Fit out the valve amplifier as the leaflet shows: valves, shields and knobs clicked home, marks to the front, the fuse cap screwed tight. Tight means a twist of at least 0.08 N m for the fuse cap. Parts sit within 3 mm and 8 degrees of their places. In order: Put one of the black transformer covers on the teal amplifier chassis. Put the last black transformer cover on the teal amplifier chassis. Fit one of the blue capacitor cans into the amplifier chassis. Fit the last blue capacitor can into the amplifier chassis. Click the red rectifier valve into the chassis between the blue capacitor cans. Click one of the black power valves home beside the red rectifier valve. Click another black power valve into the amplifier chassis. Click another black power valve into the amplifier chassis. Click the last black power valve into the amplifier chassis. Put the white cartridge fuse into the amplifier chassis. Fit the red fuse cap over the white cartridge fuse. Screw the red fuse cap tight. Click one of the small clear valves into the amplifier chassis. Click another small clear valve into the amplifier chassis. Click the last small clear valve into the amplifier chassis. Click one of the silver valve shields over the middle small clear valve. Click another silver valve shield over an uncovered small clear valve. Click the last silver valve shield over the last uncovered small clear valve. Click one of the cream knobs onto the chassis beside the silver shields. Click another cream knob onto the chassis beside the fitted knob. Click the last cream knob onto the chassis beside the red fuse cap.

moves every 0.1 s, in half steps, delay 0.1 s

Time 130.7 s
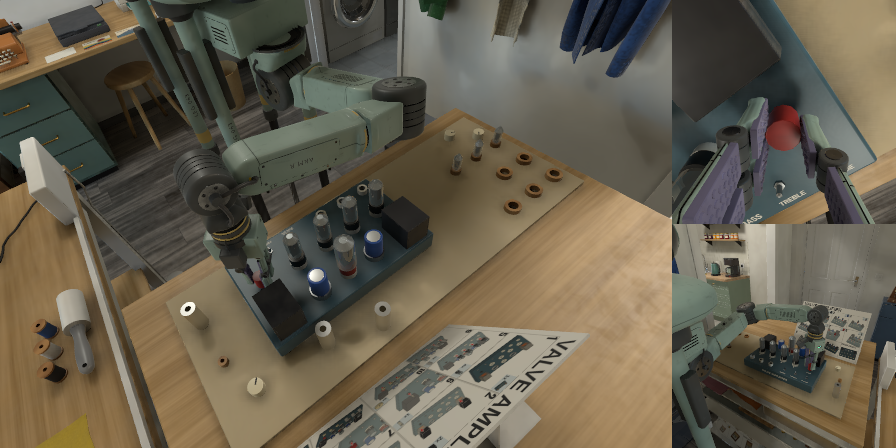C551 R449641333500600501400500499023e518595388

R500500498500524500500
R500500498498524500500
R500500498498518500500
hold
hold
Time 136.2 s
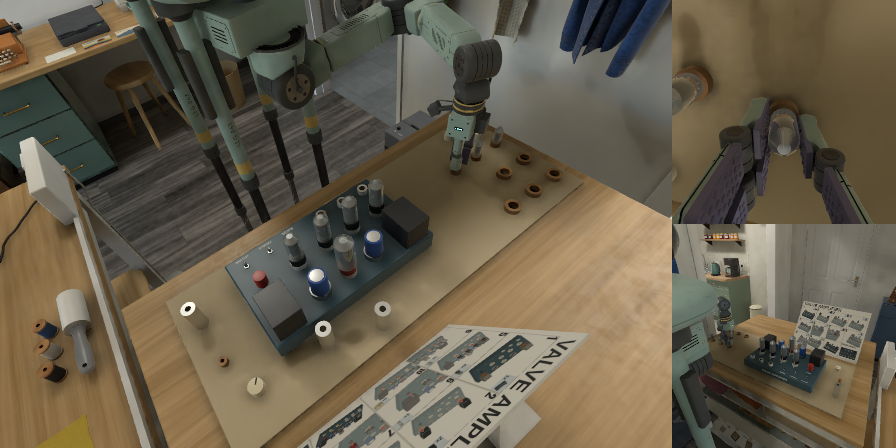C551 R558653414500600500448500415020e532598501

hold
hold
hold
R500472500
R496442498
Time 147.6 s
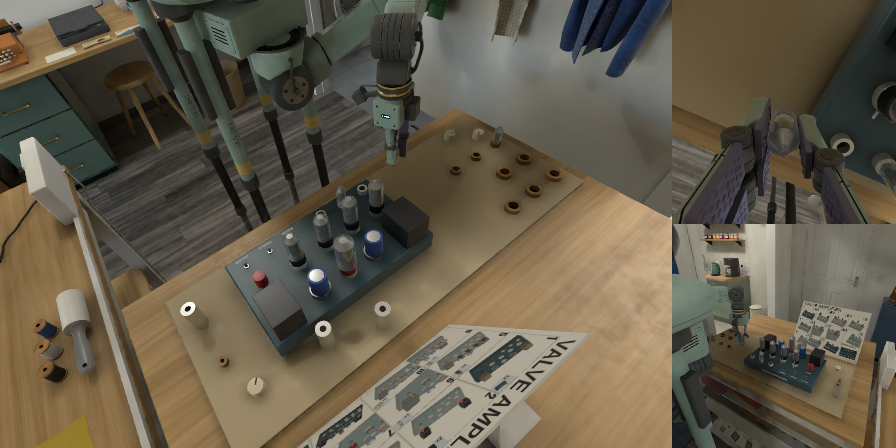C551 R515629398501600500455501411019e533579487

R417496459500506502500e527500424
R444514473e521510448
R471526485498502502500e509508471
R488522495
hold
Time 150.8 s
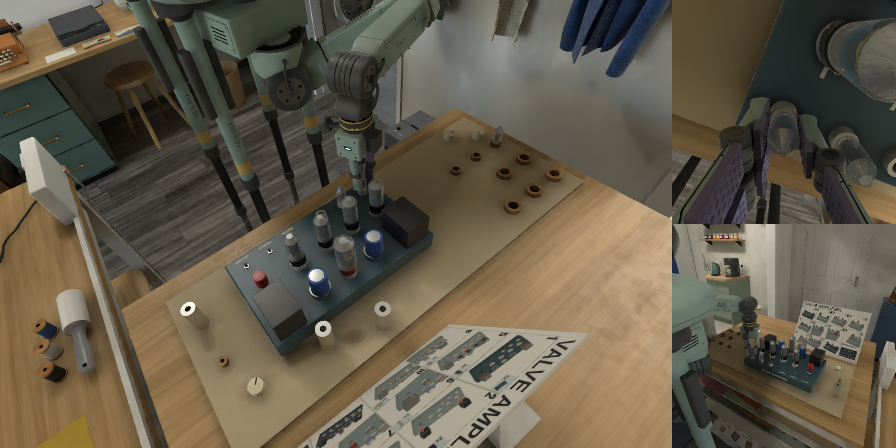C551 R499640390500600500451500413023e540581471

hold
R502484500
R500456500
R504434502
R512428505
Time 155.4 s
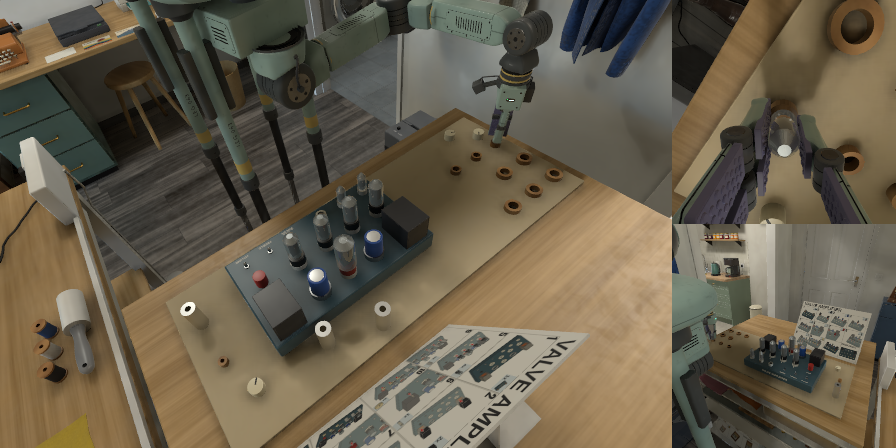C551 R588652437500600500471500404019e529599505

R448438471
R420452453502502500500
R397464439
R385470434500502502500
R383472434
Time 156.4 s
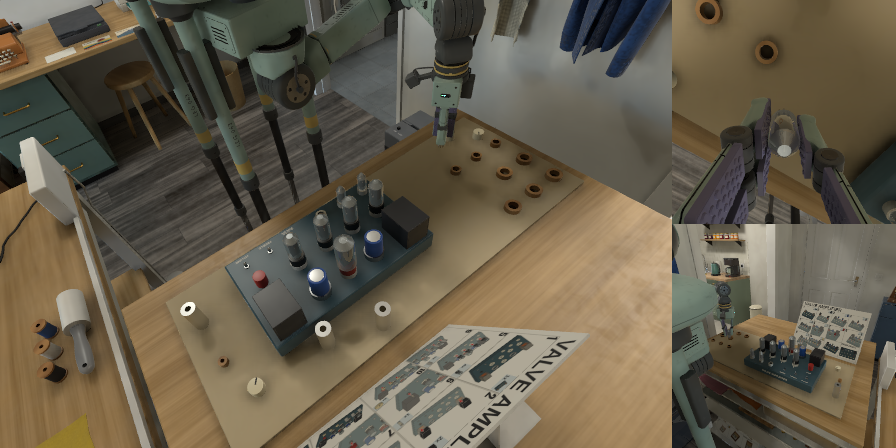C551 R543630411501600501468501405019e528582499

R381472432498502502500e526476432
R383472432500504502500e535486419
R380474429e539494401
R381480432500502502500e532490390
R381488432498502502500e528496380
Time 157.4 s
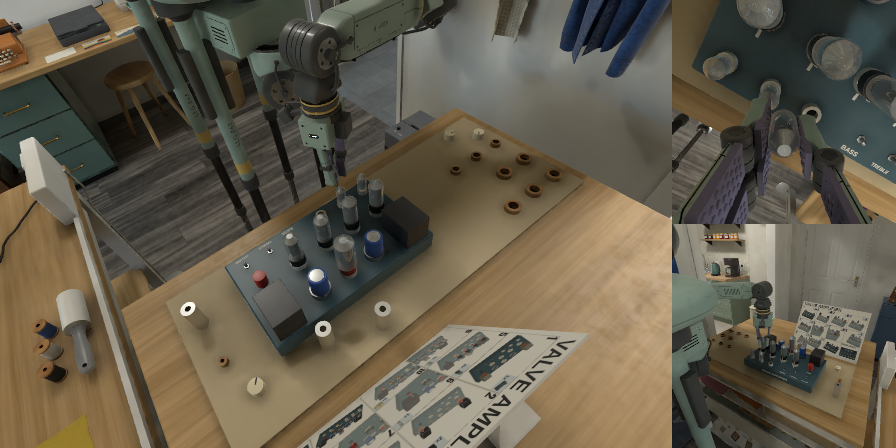C551 R483623377501600501464501407019e539574446

R473550484
R492530495498500502500
hold
R500500500
hold
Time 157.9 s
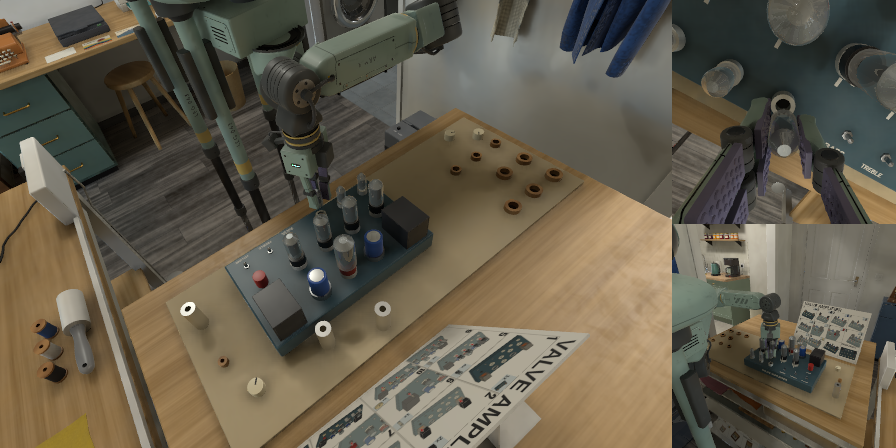C551 R476632373500600500463500407019e540580436

R500502500
R500514500
R500526500
R500528498
R500522500
R500520500
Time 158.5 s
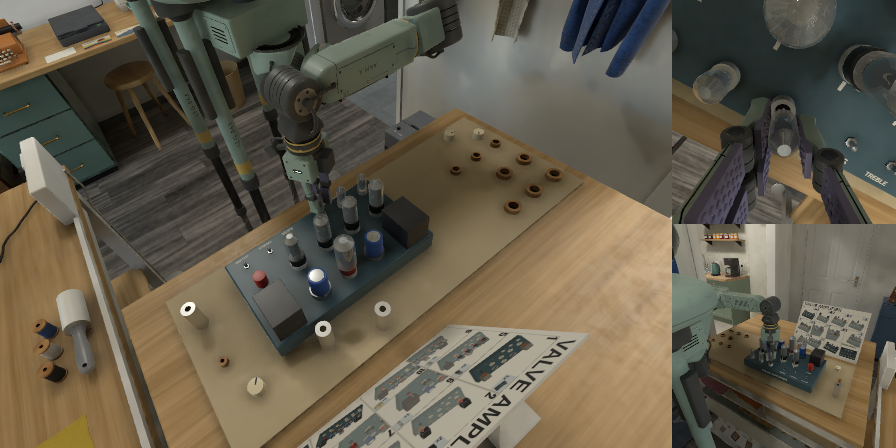C551 R476636373500600500463500407019e540582436

R500516500
R500510500
R500508500
hold
hold
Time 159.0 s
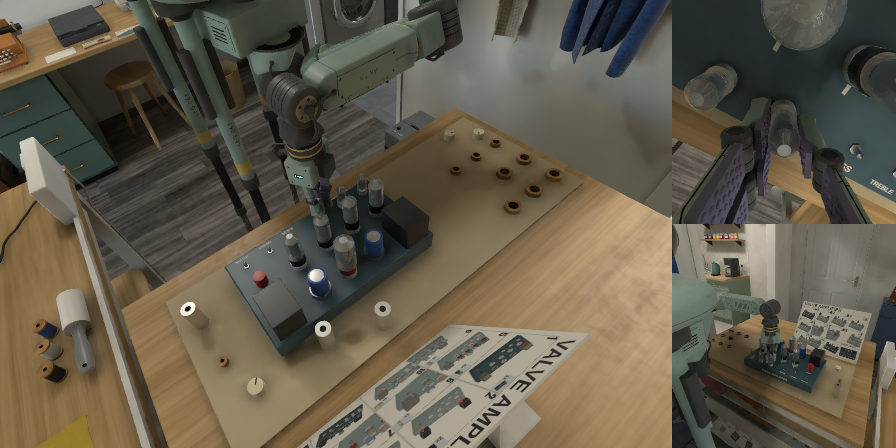C551 R476639373500600500463500407019e541583436

R500512498
R500520498
R500522498
R500524498
R500518498
R500516498
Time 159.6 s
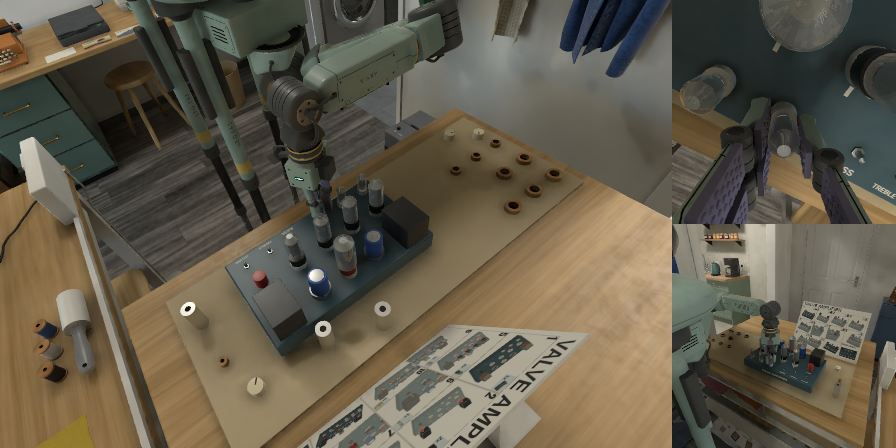C551 R476640373500600500463500407019e541583435

R500508498
R500500498
R500498498
hold
hold
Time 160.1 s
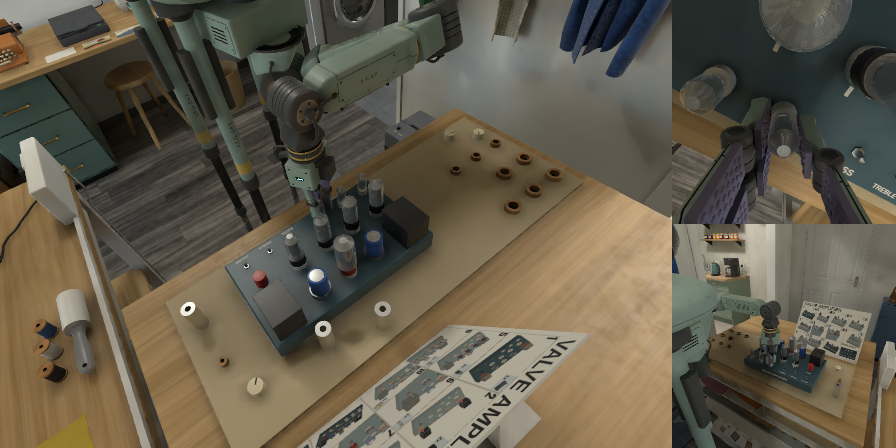C551 R476640373500600500463500407019e541583435

R500498498500500500511
hold
hold
hold
hold
hold
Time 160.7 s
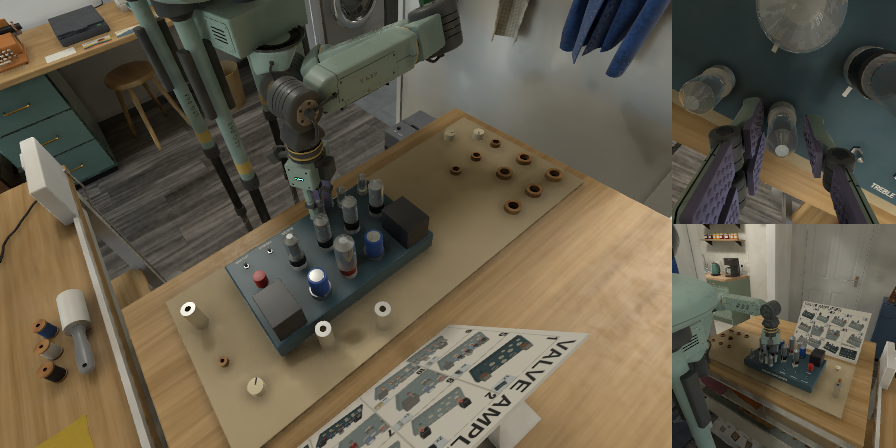C551 R476640373500600500463500407030e541583435

R500486500
R500460500
R500434498
R500422496500502500500
R502422478500508500503
R502428450500518500503
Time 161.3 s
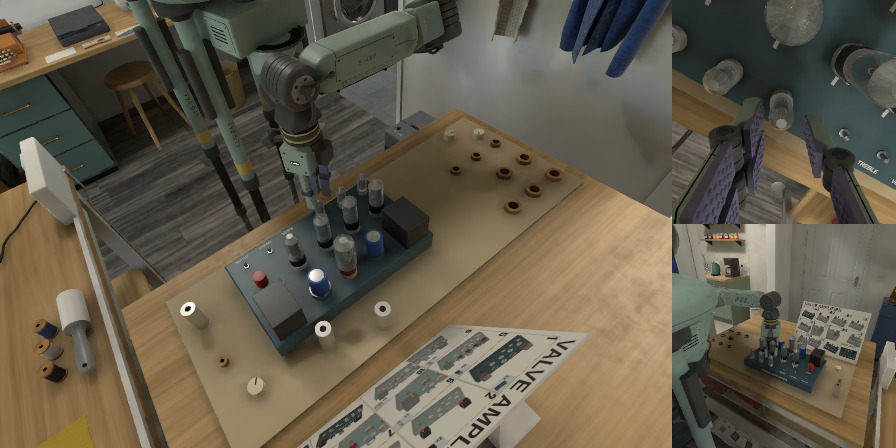C551 R476628372500600500463500407030e539579436

R503446418500528500503
R505466390500538500500
R507482374500544498503
R507488368500546498500
R507496370498544500503
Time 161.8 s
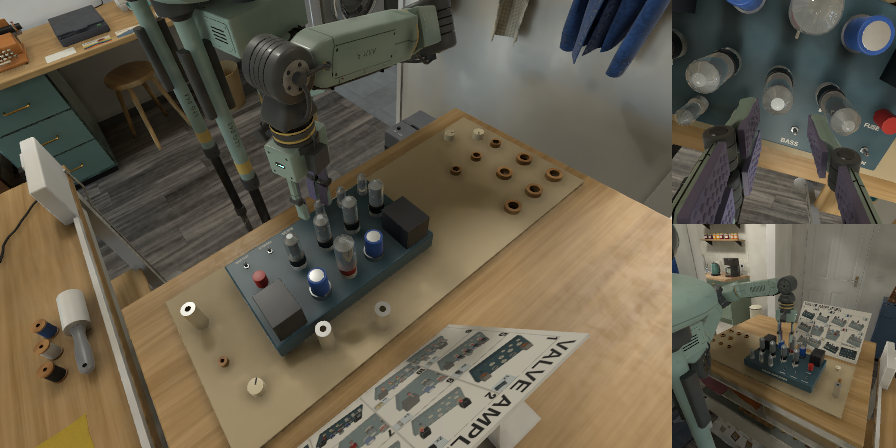C551 R477615351500600501440500420038e533577418

R507510370498544500500
R507532374498544498503
R506556382496542498500
R507574400496534500500
R504584426496526500500
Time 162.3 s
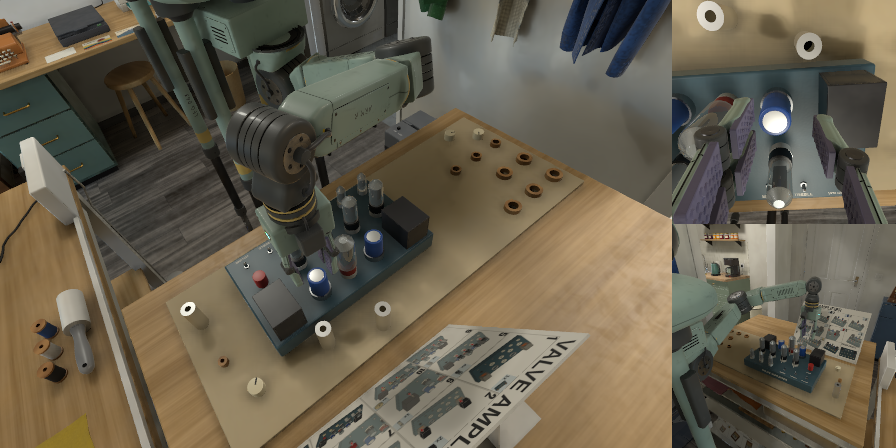C551 R479620319500600501414500449043e520583395

R502580454498516498500
R502566476498508498500
R501542490
R500522498
R500506500
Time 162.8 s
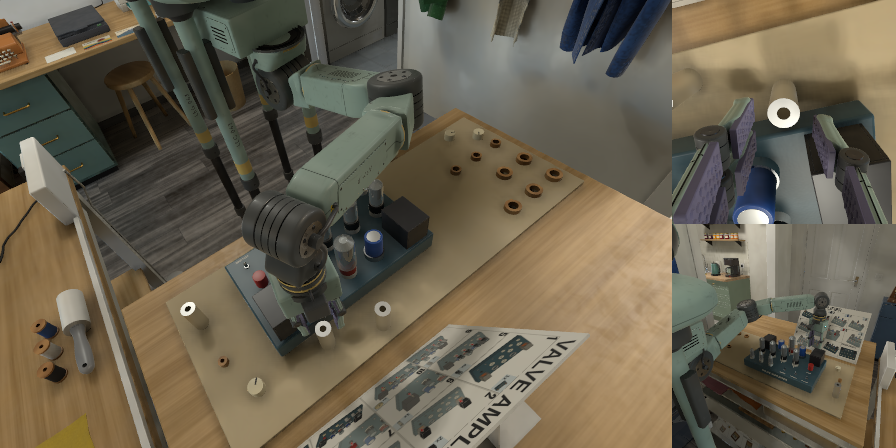C551 R479637308500600501408500460043e517592388

hold
hold
R500518500500500500497
R500538502500500500496
R500552502
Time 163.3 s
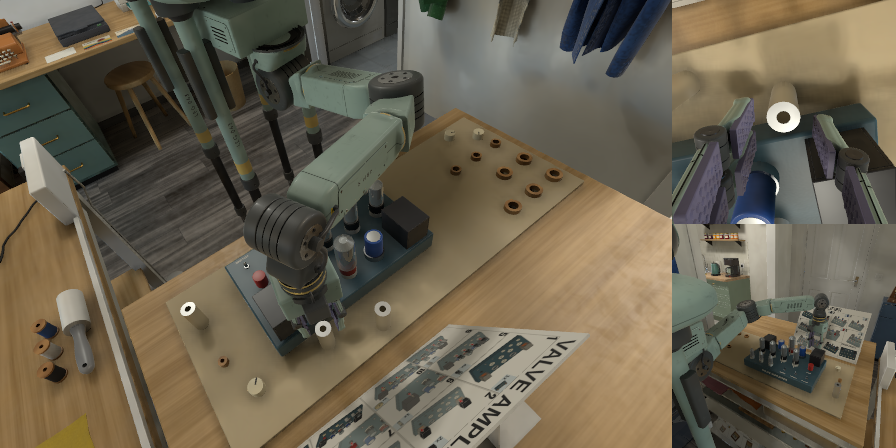C551 R479639308500600500408500460043e518593388

R502552500
R500546500
R500536500
R500522500
hold
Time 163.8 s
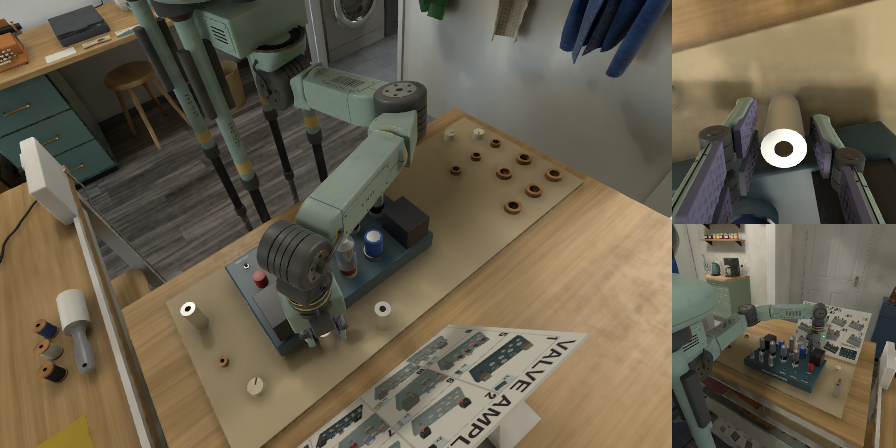C551 R480651308500600501408500460039e519599388

hold
R500498500500500500477
hold
hold
hold
hold
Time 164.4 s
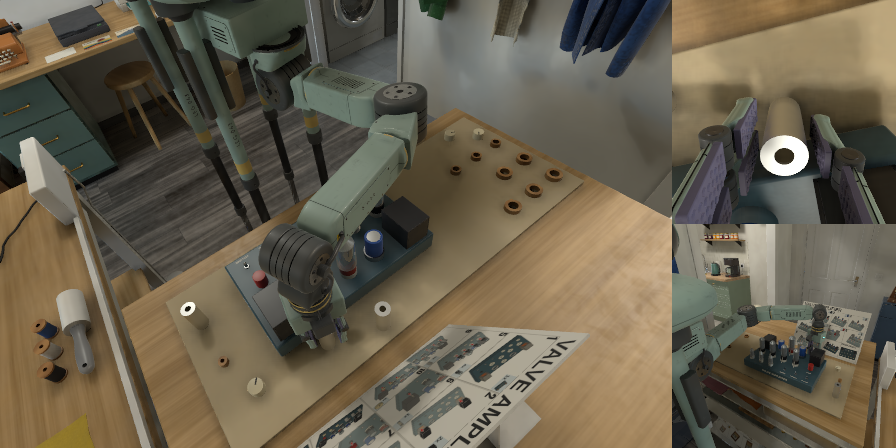C551 R480651308500600500408500460039e519599388

hold
hold
hold
hold
hold
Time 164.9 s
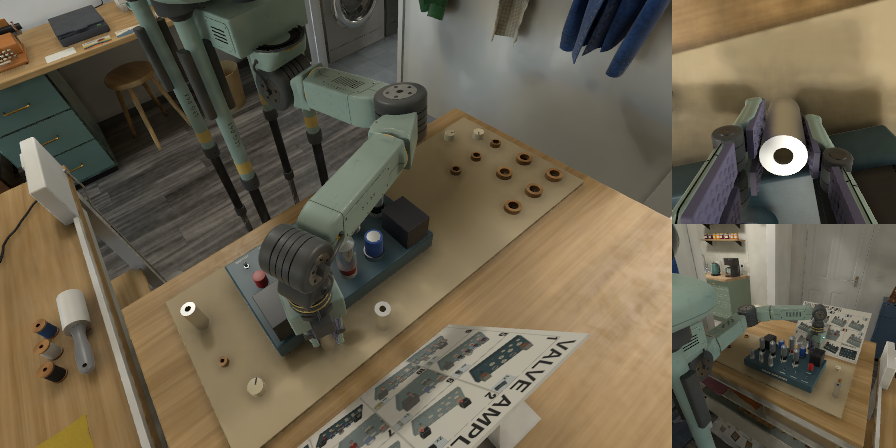C551 R480651308500600500408500460027e519599388

hold
hold
R500472502
R500438504
R499404508
R501390516
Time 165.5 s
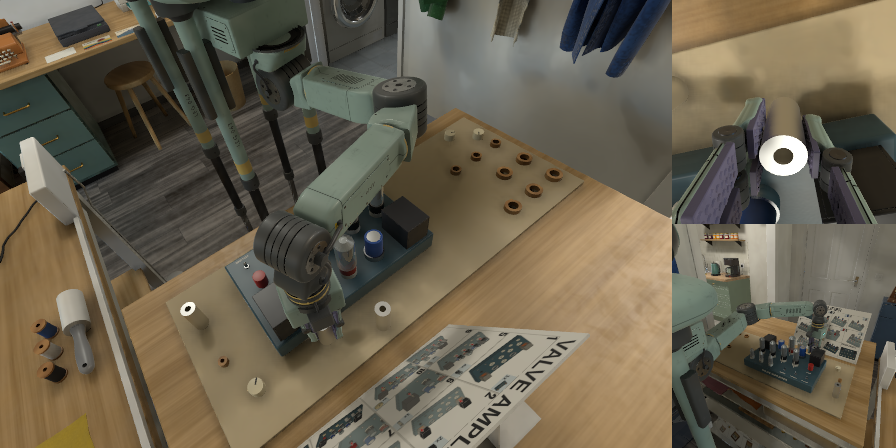C551 R480643308500600500408500460027e519596389

R501384536
R499390560
R494408590
R488428613
R483446627
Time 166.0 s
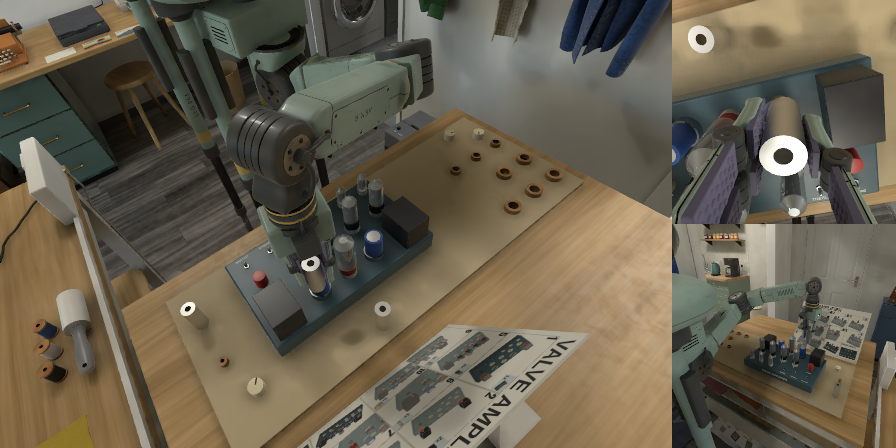C551 R479617323501600499408500460027e521583396

R481458633
R486474637
R494492638
R512506638e548510600
R531514635502500502500e543498630
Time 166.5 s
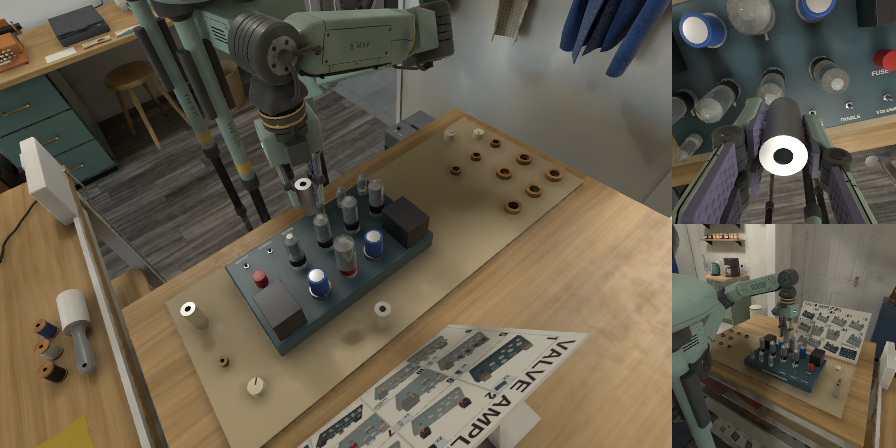C551 R476609357501600499408500460027e533578417

R550524621e538506638
R556532597e527514627
R545540560e514512594
R527544532e505506559
R509528509
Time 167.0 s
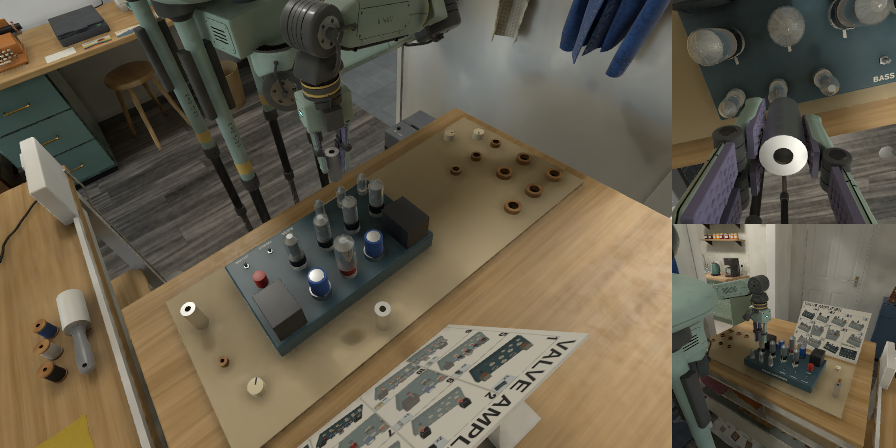C551 R487617381500600499408500460027e541580448

R502512502
hold
hold
R500522500
R502546500
R502560500
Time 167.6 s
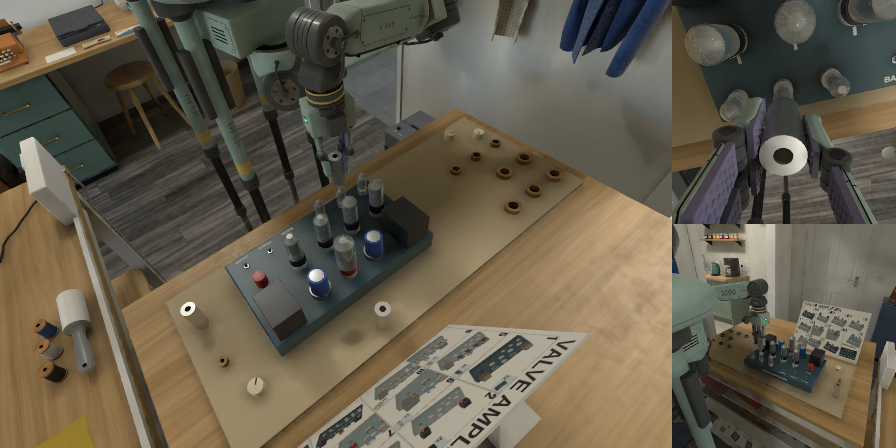C551 R487621382500600500408500460027e542581451

R500558500
R500550500
R500538500
R500528500
R500520500
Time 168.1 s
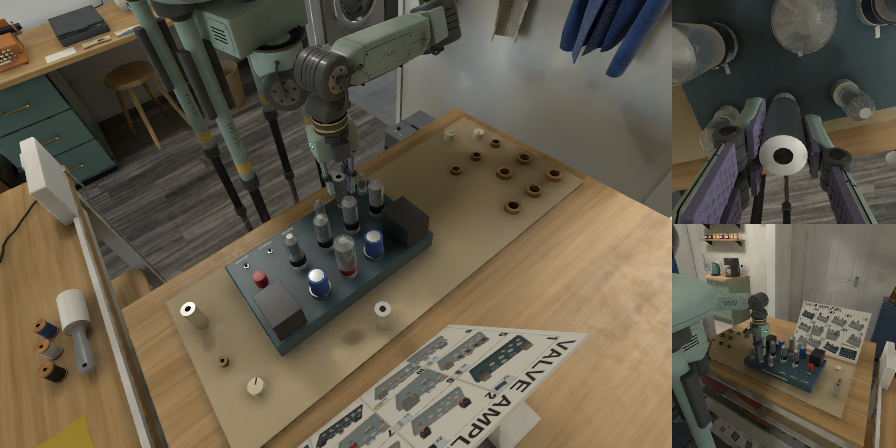C551 R488634382500600500408500460027e544588451

R500512500
hold
R500500500
hold
R500502500
R500508500
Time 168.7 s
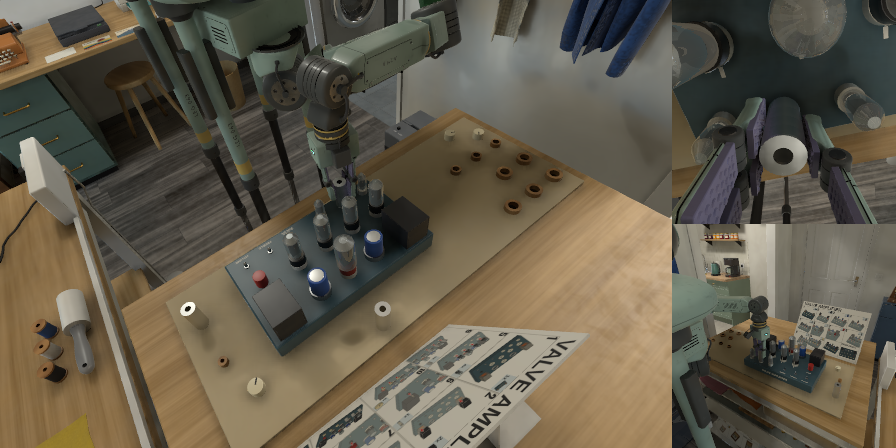C551 R488637382500600500408500460027e544590451

R500516500
R500518500
R500522500
hold
hold
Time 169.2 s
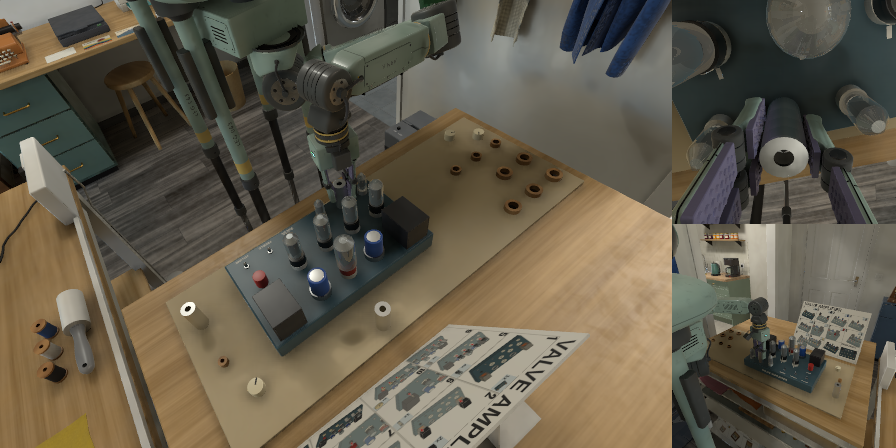C551 R488639382500600499408500460028e545591451

R500504500
R500496500
R500494500
hold
hold
R500500500
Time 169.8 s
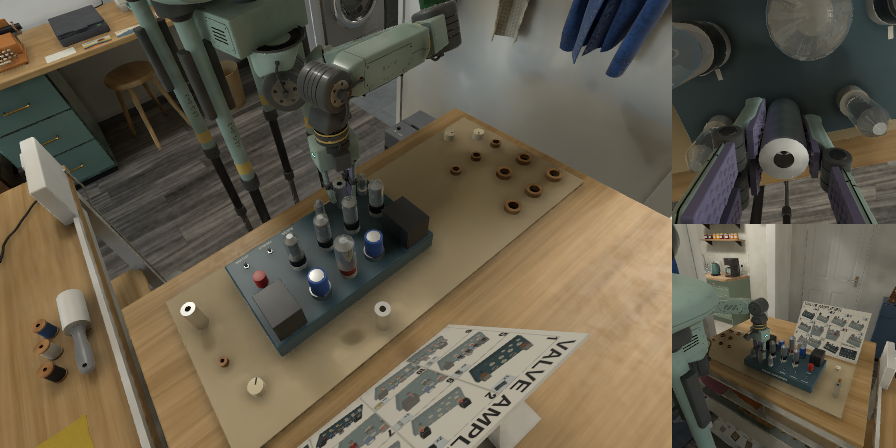C551 R488639382500600500408500460027e545591451

hold
hold
hold
R500500500500500500511
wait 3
R500488500
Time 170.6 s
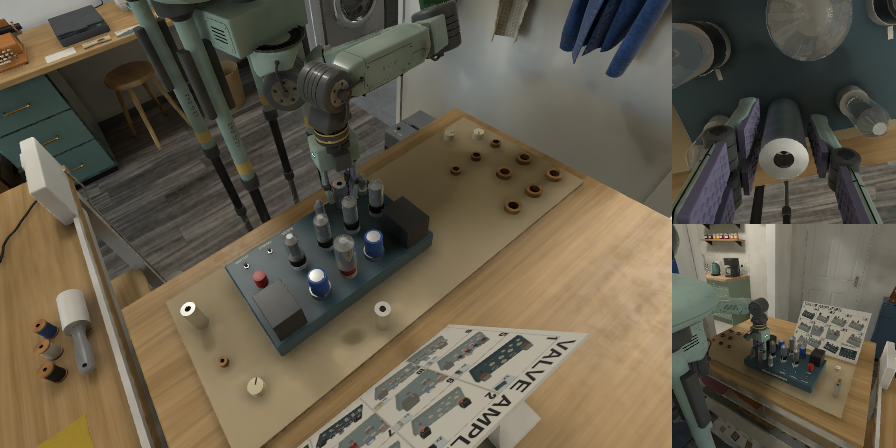C551 R488639382500600500408500460038e545591451

R500460500
R498434498
R492422495
R476430480
R448450455
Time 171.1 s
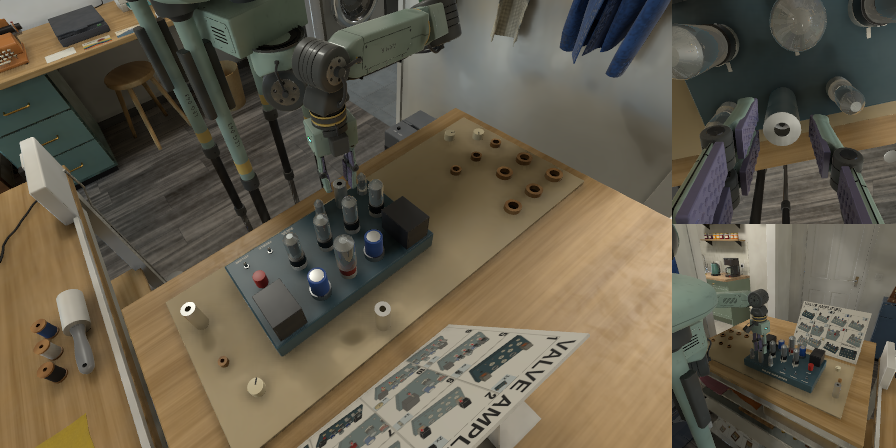C551 R487628381500600499408500460038e543586450

R420472431502498500503
R405484420e454446382
R397486413e445464369
R397486411498498500500e441490364
R397492411498498500504
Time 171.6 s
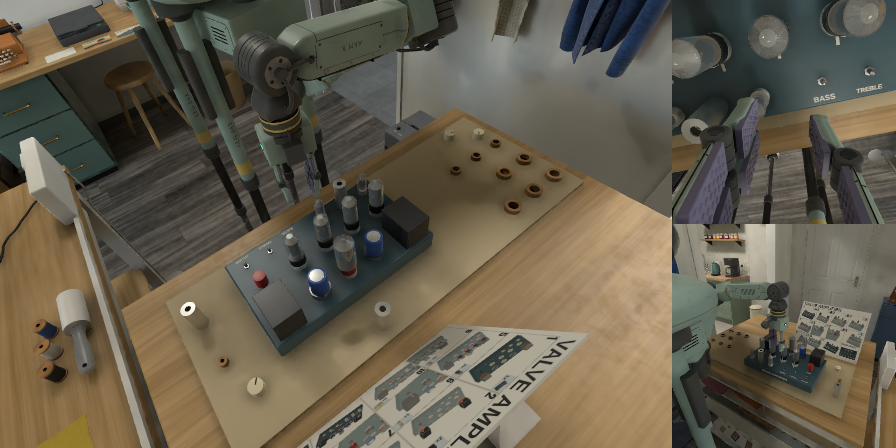C551 R470620367500600501409501459038e534573424

R395504411e424498377
R397516413e424522381
R399532415498498502500e423532391
R399542413
R403544415
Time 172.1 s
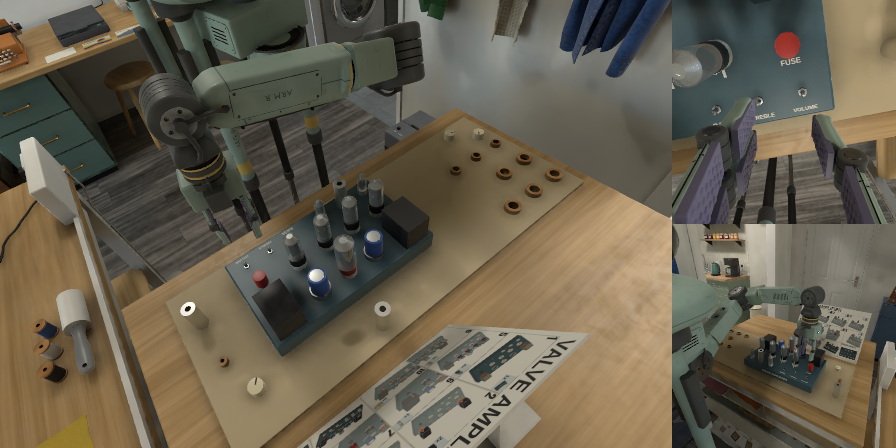C551 R441621342500600501409501458042e514576392

R403546415498498500500
R410546422498498500503
R425544435
R449546458
R476540478
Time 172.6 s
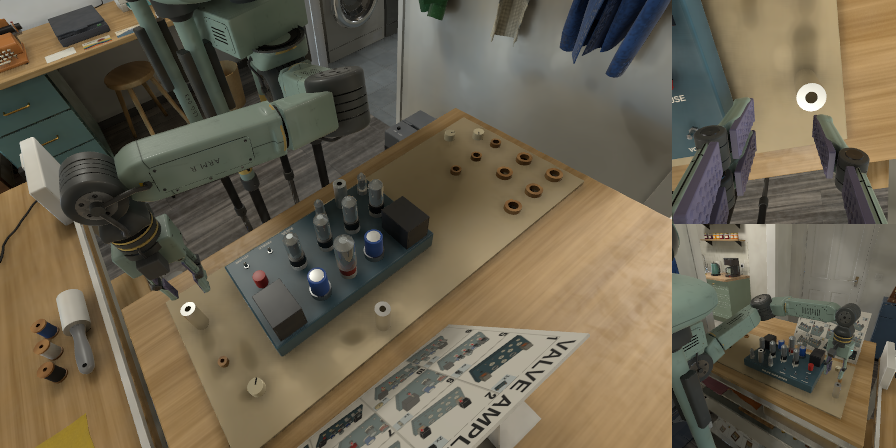C551 R418632323501600502410501457045e491582374

R495524494
hold
hold
hold
R500520498500498500496
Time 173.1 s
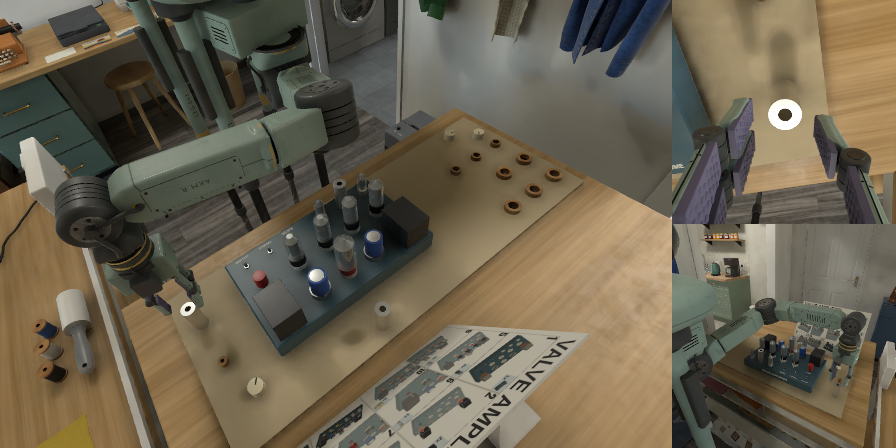C551 R415637320500600500410501457045e488584372

R498540498500498500494
R498552498
R500550500498500502497
R502544500
R500536500500500500500
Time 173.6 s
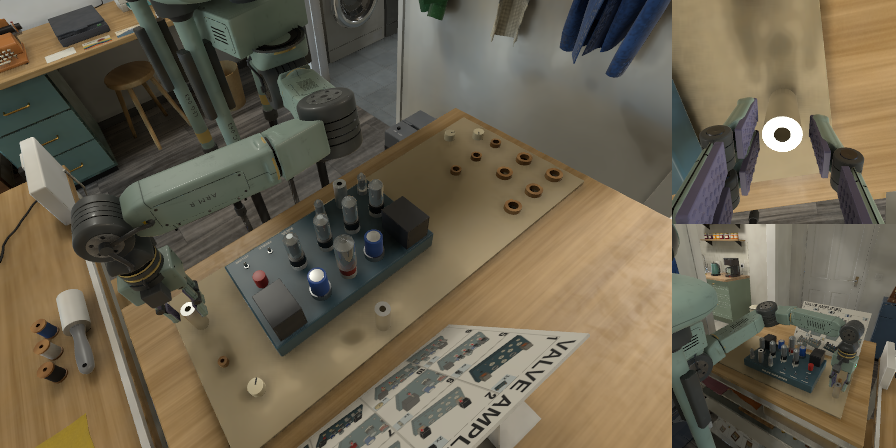C551 R415646320500600500410500456038e489588371

R500522500
hold
hold
R500498500500500500479
hold
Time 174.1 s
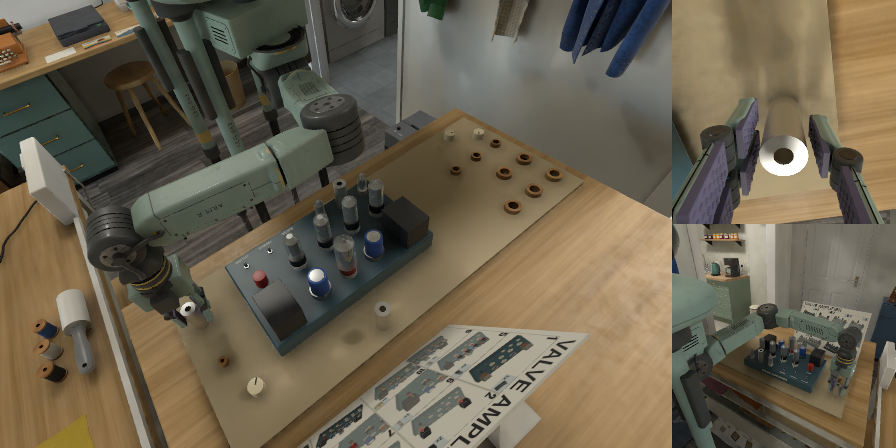C551 R415652320500600500410500456038e490591371

hold
hold
hold
hold
hold
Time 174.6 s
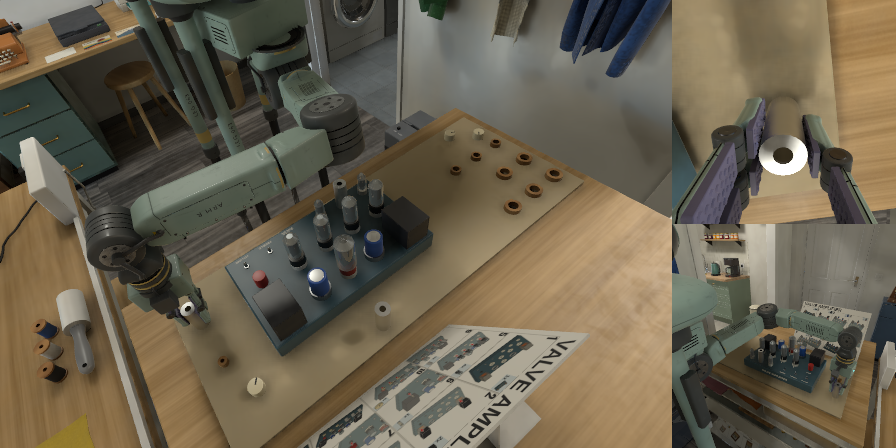C551 R415651320500600500410500456027e490591371

hold
R504470504
R513440511
R541422536
R567426560500498500500
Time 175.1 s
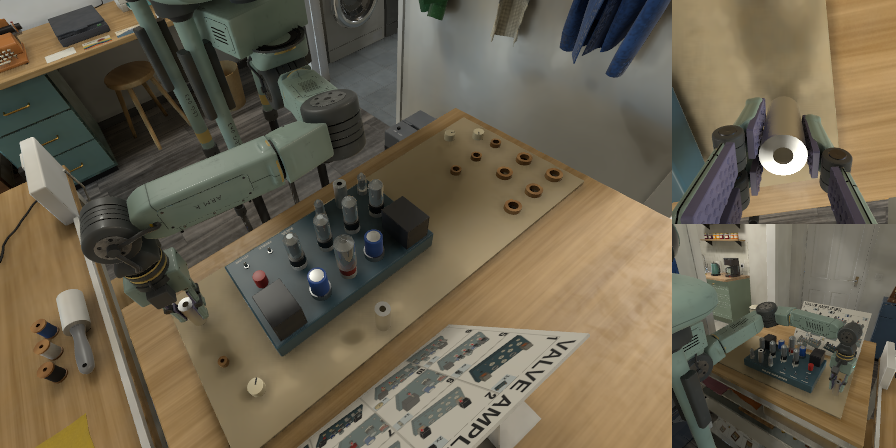C551 R416646321500600500410500456027e491588372

R588432576500496500500
R597438585502496500500
R601448589504496500500
R603456589504496500500
R603460591502496498500
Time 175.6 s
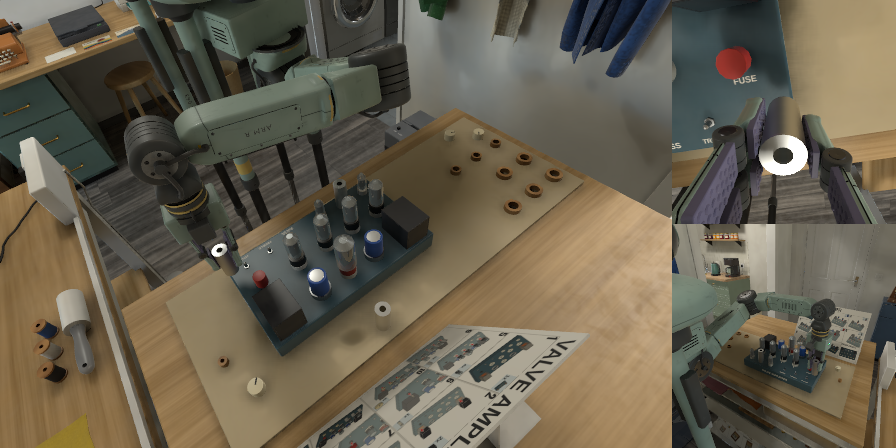C551 R437629339500600499411499454027e513579389

R603462589502496498500
R605460591502494498500
R605462591
R593468582504496500500
R576480569
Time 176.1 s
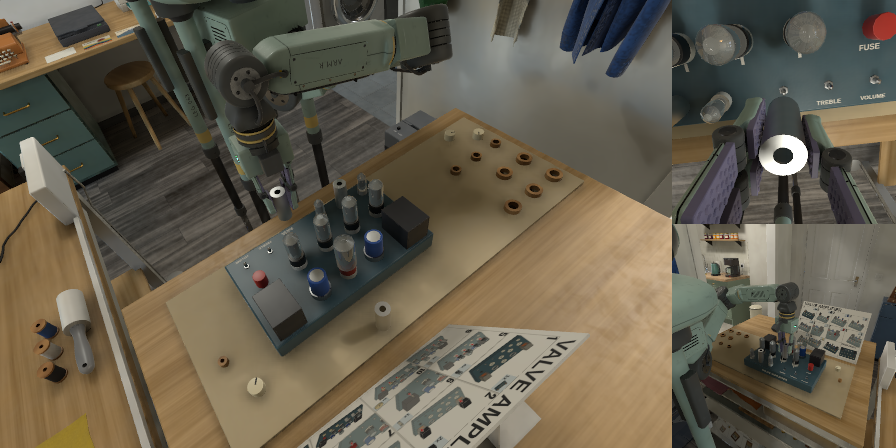C551 R464618362500600499413499450027e533578417

R554502547502498500500e526516567
R530524527502498498500
R511524511
R504510502
hold
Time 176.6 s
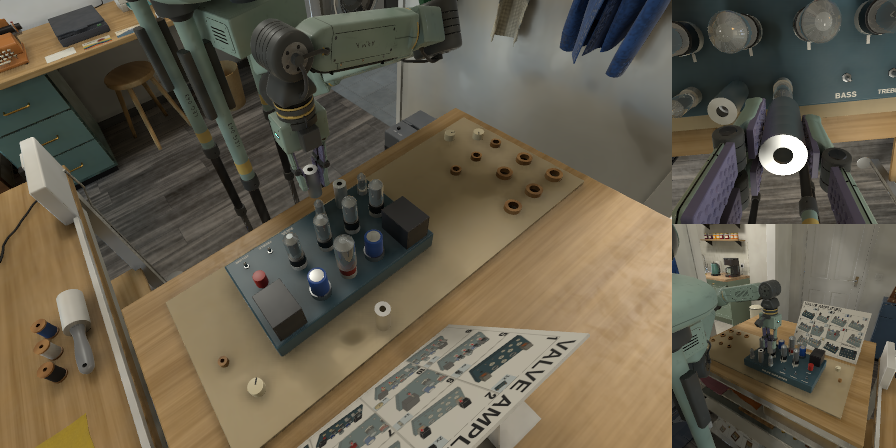C551 R476619373500600500414500449027e540583432

hold
R500524500
R500546500
R500558500
R500556500
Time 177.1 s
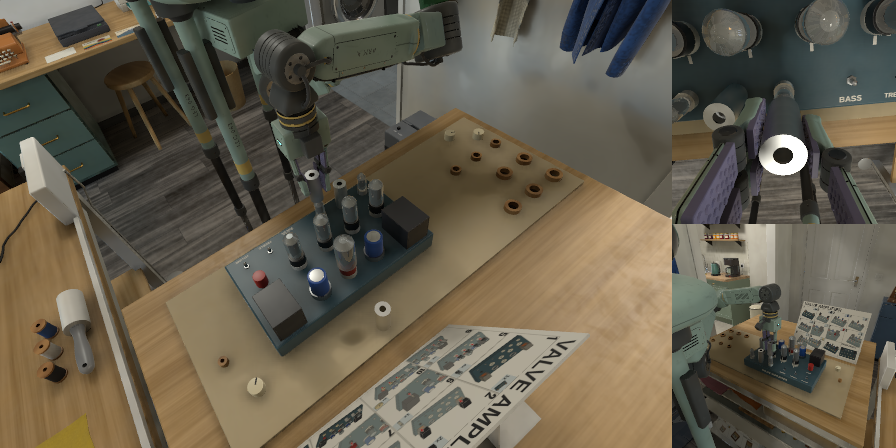C551 R476624373500600500414500449027e541585432

R500550500
R502538500
R500528500
R500520500
R500512500
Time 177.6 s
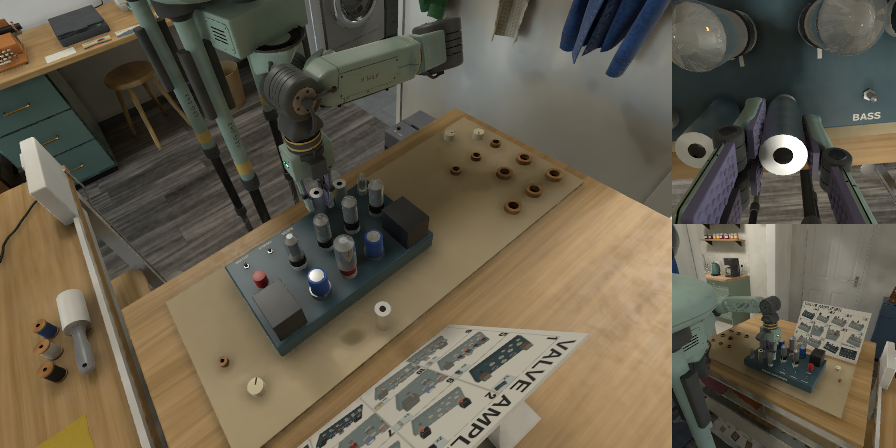C551 R476636373500600500414500449027e542591432

R500504500
hold
hold
R500510500
R500518500
R500520500
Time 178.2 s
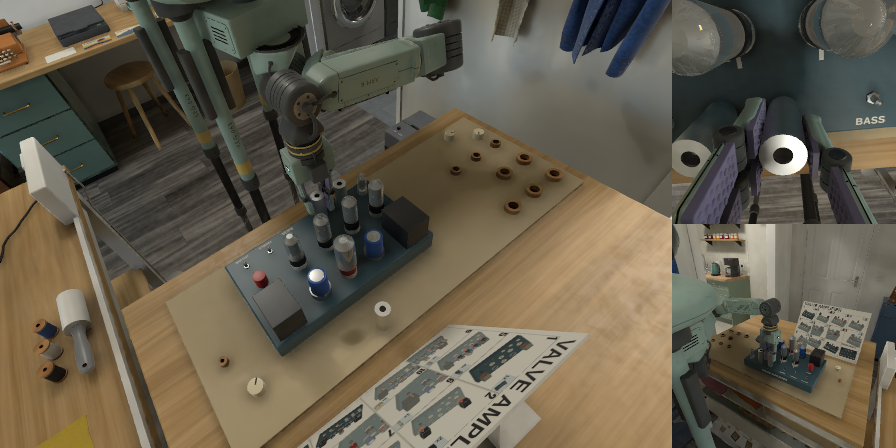C551 R476638373500600500414500449027e543592432

R500520500
R500522500
R500516500
R500506500
R500498500
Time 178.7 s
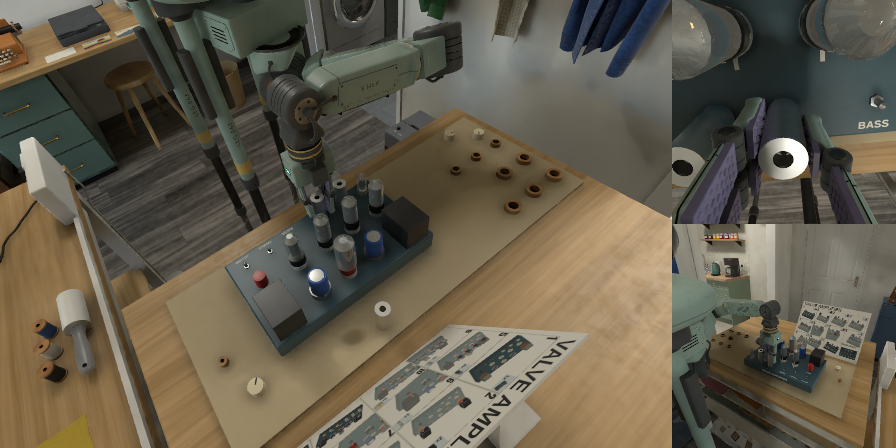C551 R476639373500600500414500448027e543593432

R500496500
hold
hold
R500500500
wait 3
R500500500500500500511
hold
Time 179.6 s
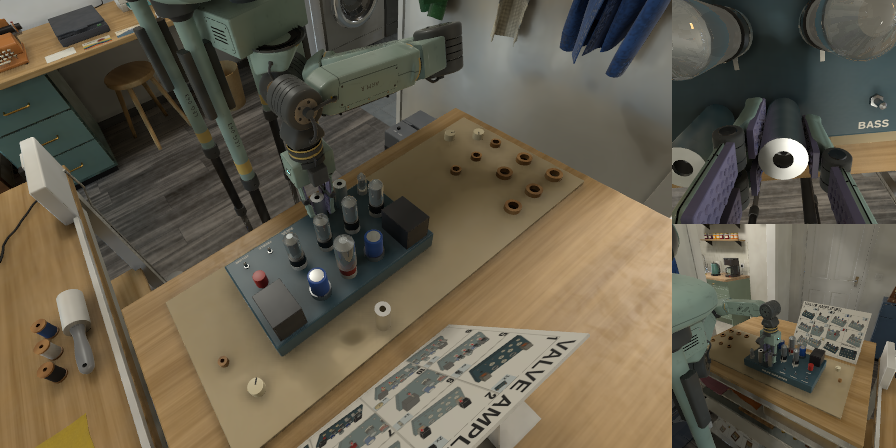C551 R476639373500600500414500449027e543593432

hold
hold
hold
hold
R500488500
R500462500
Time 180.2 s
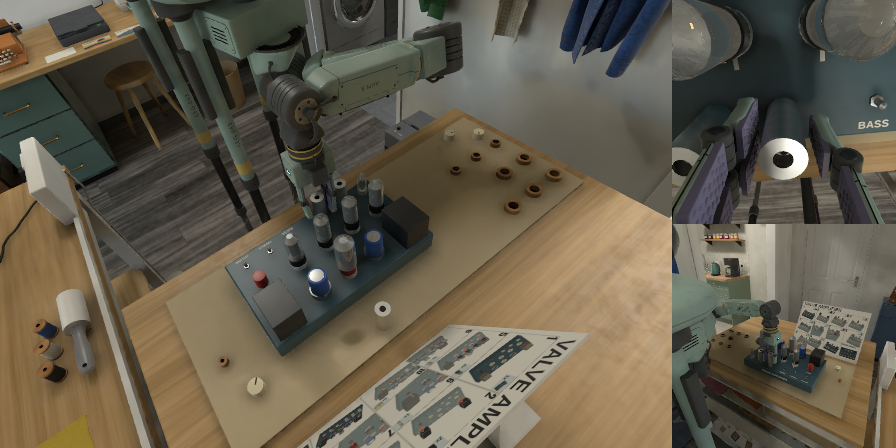C551 R476639373500600500414500449038e543593432

R502436498
R502422496
R510420483500496500500
R522428458500488500500
R536444429500480500503
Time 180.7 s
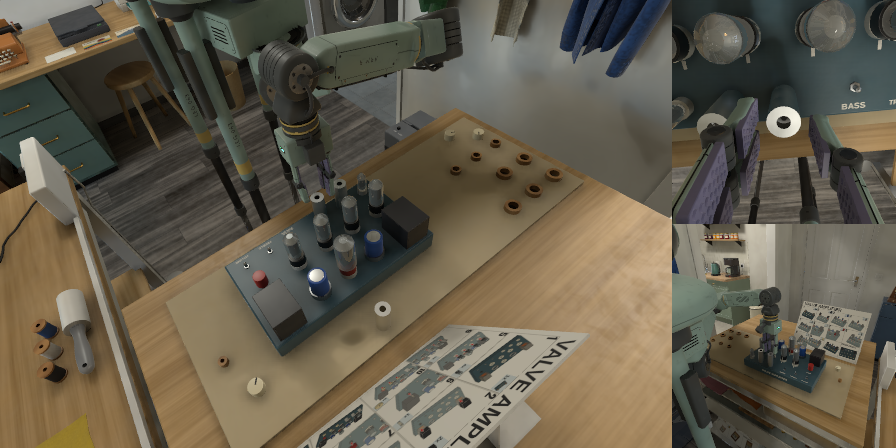C551 R477624372500600500415500448038e541586431

R548464406500472500500
R557478393500468500500
R560488387500468500500
R562494383500466498500
R558502387498468498500
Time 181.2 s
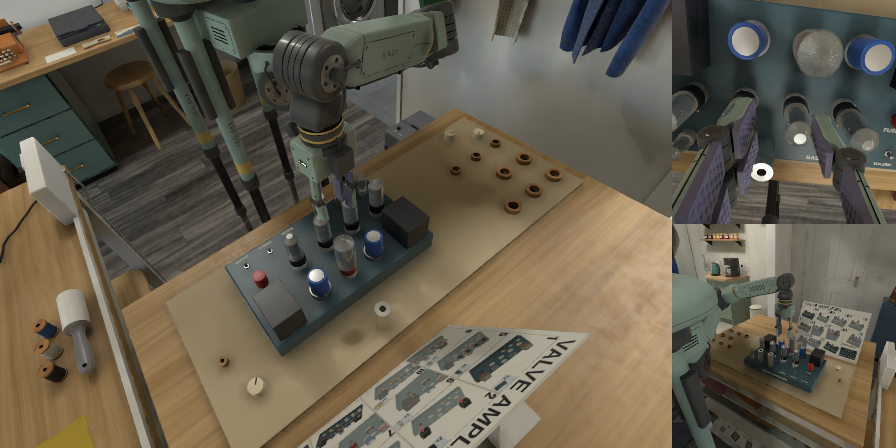C551 R489614348499600501429500429041e535580421

R555516392498468498503
R548548408498474498500
R541576423496478498500
R534592437496482498500
R526586452498486498500
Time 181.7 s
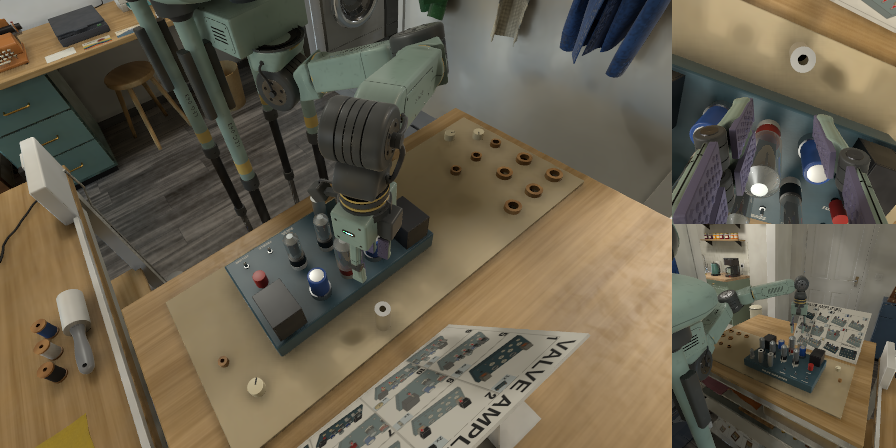C551 R502622323499600501449501414044e529583406

R517570469498490498500
R509550485
hold
R500508500
hold
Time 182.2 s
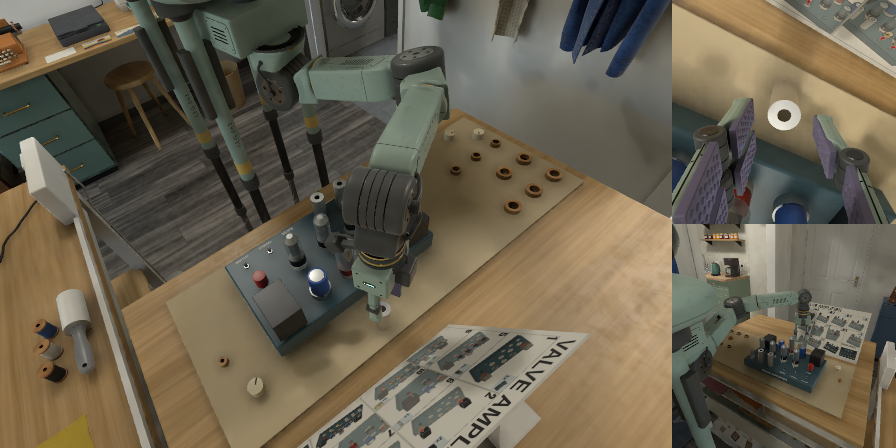C551 R506637316500600500455500411044e529590402

hold
R500520498500500502497
R500540500500500502495
R500552500
R500550500
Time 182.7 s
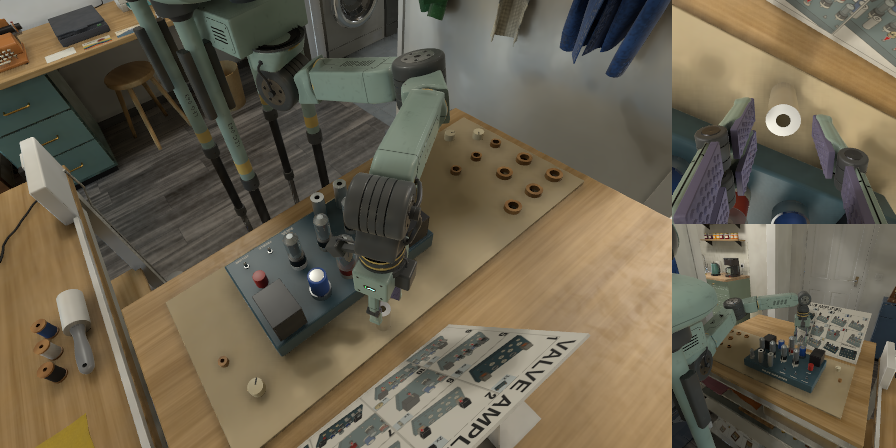C551 R505641316500600500455500411040e530592402

R500546500
R500538500
R500520500
hold
hold
